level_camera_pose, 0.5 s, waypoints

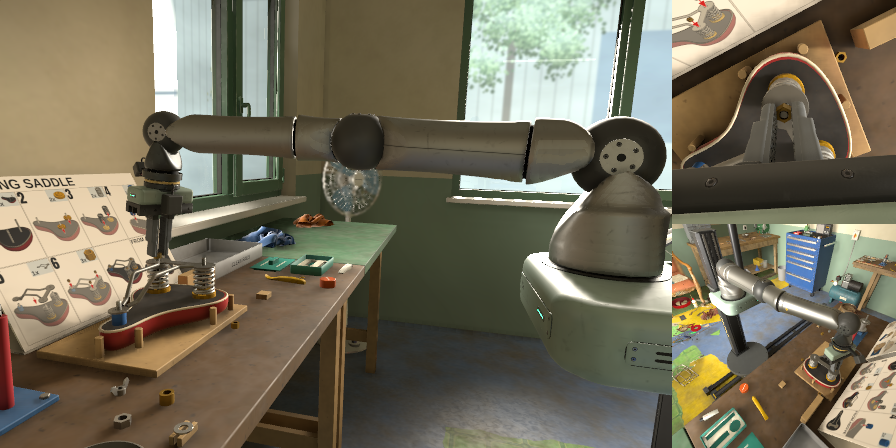R -340 181 820, -11 99 4, 58 3 82, 12. Base. Camera 313, 0 15 99, 100 -3 0
R415545455489599504558503582012 B500500500

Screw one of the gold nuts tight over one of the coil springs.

R415546455489599504598511486010
